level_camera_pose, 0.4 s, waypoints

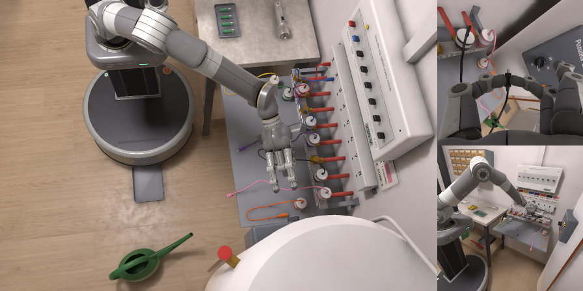R 323 1355 360, 40 53 -75, -37 -65 -66, 6, tips 0 -19 158, 30 94 177, 0 10 161, -30 94 176. Base. Camera 1597, 6 95 31, 100 -6 0
R581839340540553425463435434006t500500500i500500500m500500500r500500500 B500500500

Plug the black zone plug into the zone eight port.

R598834335565538434493417445000t500519488i500501499m500470477r500501500
